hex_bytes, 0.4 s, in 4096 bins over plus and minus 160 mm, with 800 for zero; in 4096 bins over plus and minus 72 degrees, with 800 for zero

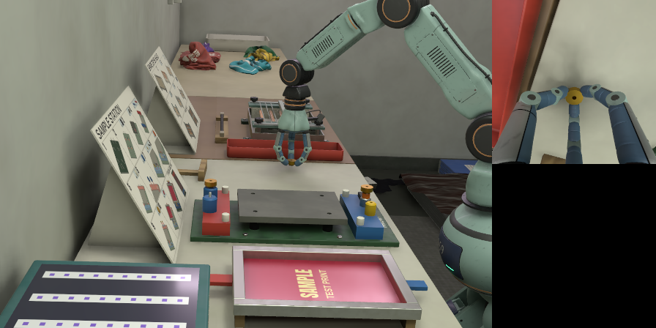R 153 532 1751, 1 100 -1, -2 -1 -100, 22, tips 0 -18 147, 17 10 147, -16 9 146. Base. Camera 561, 1 30 95, 100 -5 0

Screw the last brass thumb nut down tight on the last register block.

67BB4F66F806800680F3D800800800800800800800800800800800800
